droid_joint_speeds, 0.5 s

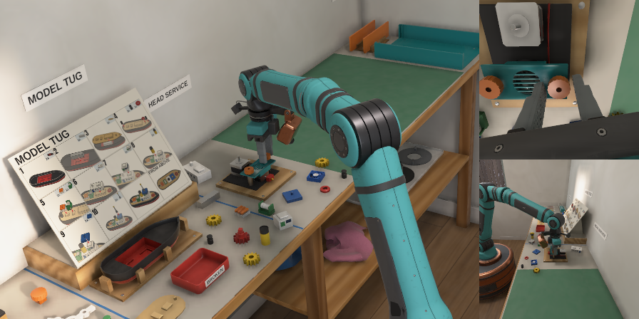R joints 4 22 82 0 76 138, 867 -59 66, 0 0 -100, 62 -79 0, 35. Camera -713 709 1051, 80 -35 -49, -46 -88 -12

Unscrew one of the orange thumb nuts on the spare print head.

[0.00, 0.01, -0.01, 0.00, 0.02, 0.45, 0.69]
